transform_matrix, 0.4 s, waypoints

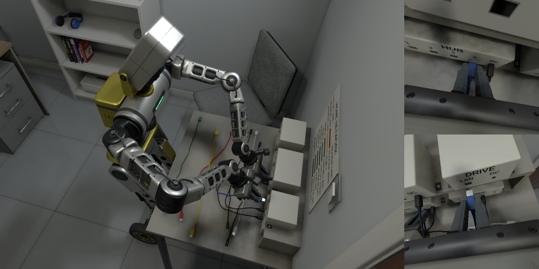R 566 -148 158, 64 1 -77, 1 -100 0, 14. L 586 36 46, 64 1 -77, 2 -100 0, 14. Base. Camera 502 -746 1285, -17 59 -79, 96 29 1
right matrix: 0.767 0.012 0.641 0.566 0.010 -1.000 0.007 -0.148 0.641 0.001 -0.767 0.158; gripper: 0.014
left matrix: 0.765 0.017 0.644 0.586 0.011 -1.000 0.012 0.036 0.644 -0.002 -0.765 0.046; gripper: 0.014
base: 0.000 0.000 0.000

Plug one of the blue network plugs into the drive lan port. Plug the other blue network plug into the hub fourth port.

right matrix: 0.768 0.012 0.640 0.567 0.010 -1.000 0.007 -0.147 0.640 0.001 -0.768 0.157; gripper: 0.000
left matrix: 0.754 0.016 0.657 0.601 0.014 -1.000 0.008 0.037 0.657 0.003 -0.754 0.046; gripper: 0.000
